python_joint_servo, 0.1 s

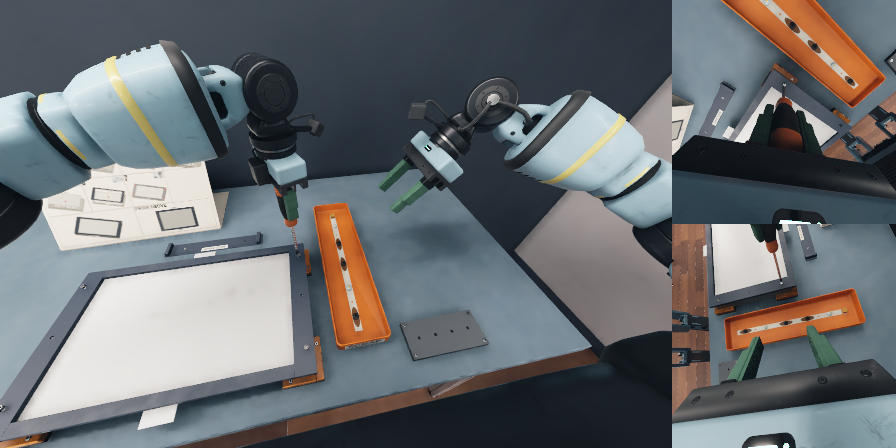R joints 106 53 -68 96 -64 77 133, 521 -190 214, 1 65 -76, 100 0 1, 62. L joints 126 12 -91 78 102 -94 0, 527 19 206, 0 0 -100, -92 -39 0, 29. Torso joints 431. Base. Head -10 45. Camera 181 -14 494, 70 -13 -70, -18 -98 0
right.servo_j([1.845, 0.921, -1.196, 1.678, -1.122, 1.350, 2.313])
right.gripper.move(0.062)
left.servo_j([2.205, 0.203, -1.584, 1.367, 1.776, -1.642, 0.003])
left.gripper.move(0.029)
torso.move(0.431)
base.move(0.000, 0.000, 0.000)
head.move(-0.178, 0.780)

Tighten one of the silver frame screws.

right.servo_j([1.847, 0.922, -1.195, 1.679, -1.121, 1.351, 2.314])
left.servo_j([2.231, 0.200, -1.616, 1.367, 1.803, -1.618, 0.515])
left.gripper.move(0.000)
torso.move(0.430)
